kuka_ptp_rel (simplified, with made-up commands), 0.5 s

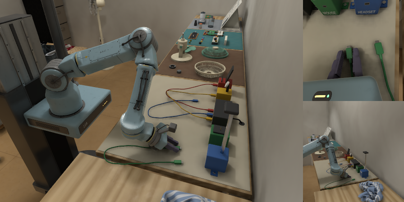R joints -22 67 -55 120 -15 -92 -104, 618 -88 16, 77 23 -59, 28 -96 0, 24. Torso joints 469. Base. Camera 718 -631 608, -28 78 -56, 95 32 -2

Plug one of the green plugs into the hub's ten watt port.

GRIP(0.0)
